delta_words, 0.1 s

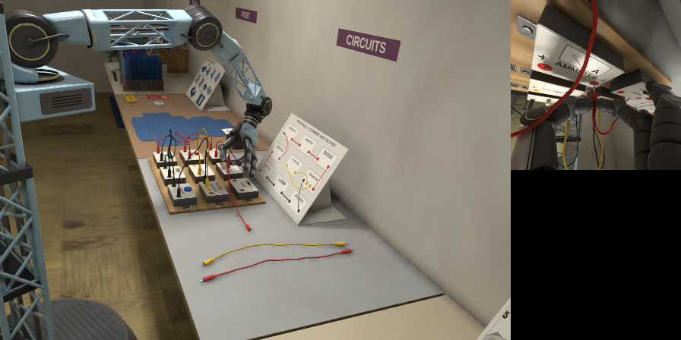R -50 631 1528, -36 72 -60, 84 -3 -54, 4, tips 0 -17 158, 30 94 176, 0 10 161, -30 94 176. Base. Camera 712, 3 39 92, 100 -8 0

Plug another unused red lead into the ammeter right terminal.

R down 3 tipnear 1 cw 1 close 4t500514493i500500500m500478486r500501500 B500500500
